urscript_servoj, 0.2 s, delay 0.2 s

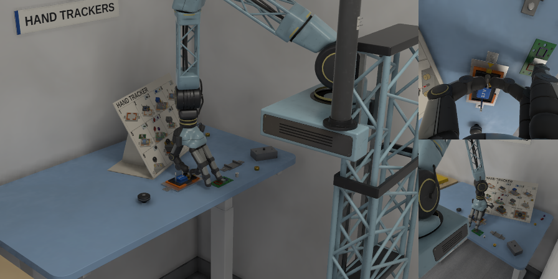R joints -24 53 -12 123 58 12 131, 549 118 877, -2 1 -100, -99 -13 2, 7, tips 0 -17 156, 30 103 173, 0 13 161, -30 96 175. Torso joints 693. Base. Camera -758 1565 1791, 60 -71 -38, -77 -64 0
servoj([-0.4135, 0.9181, -0.2050, 2.1392, 1.0155, 0.2095, 2.2868])
rq_move(243)
set_thumb([0.000, -0.017, 0.156])
set_index([0.030, 0.103, 0.173])
set_middle([0.000, 0.013, 0.161])
set_ring([-0.030, 0.096, 0.175])
set_torso([0.693])
set_base([0.000, 0.000, 0.0000])

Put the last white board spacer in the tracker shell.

servoj([-0.3344, 0.8315, -0.1084, 2.2354, 1.0346, 0.0624, 2.1983])
rq_move(215)
set_thumb([0.000, -0.025, 0.158])
set_index([0.030, 0.121, 0.160])
set_middle([0.000, 0.022, 0.160])
set_ring([-0.030, 0.121, 0.160])
set_base([0.000, 0.000, -0.0001])
